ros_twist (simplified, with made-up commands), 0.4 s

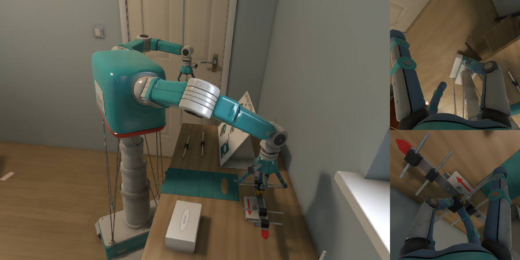R 301 -649 167, 0 1 -100, 55 83 1, 13, tips 0 -12 122, 85 0 118, 0 14 123, -86 0 117. L 479 316 219, -1 0 -100, 88 -47 -1, 54, tips 0 34 123, 96 0 109, 0 -34 123, -95 0 110. Base. Camera -282 -1145 780, 44 76 -49, 88 -48 5

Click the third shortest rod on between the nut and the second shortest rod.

right_twist: {linear: {x: -0.002, y: -0.042, z: -0.075}, angular: {x: 0.00, y: 0.00, z: 0.00}}
right_gripper: {position: 0.000}
right_thumb: {thumb_x: 0.000, thumb_y: -0.002, thumb_z: 0.005}
right_index: {index_x: 0.000, index_y: 0.000, index_z: 0.000}
right_middle: {middle_x: 0.000, middle_y: -0.002, middle_z: -0.002}
right_ring: {ring_x: 0.000, ring_y: 0.000, ring_z: 0.000}
left_twist: {linear: {x: 0.000, y: 0.000, z: 0.000}, angular: {x: 0.00, y: 0.00, z: 0.00}}
left_gripper: {position: 0.054}
left_thumb: {thumb_x: 0.000, thumb_y: 0.000, thumb_z: 0.000}
left_index: {index_x: 0.000, index_y: 0.000, index_z: 0.000}
left_middle: {middle_x: 0.000, middle_y: 0.000, middle_z: 0.000}
left_ring: {ring_x: 0.000, ring_y: 0.000, ring_z: 0.000}
cmd_vel: {linear: {x: 0.000, y: 0.000}, angular: {z: 0.000}}
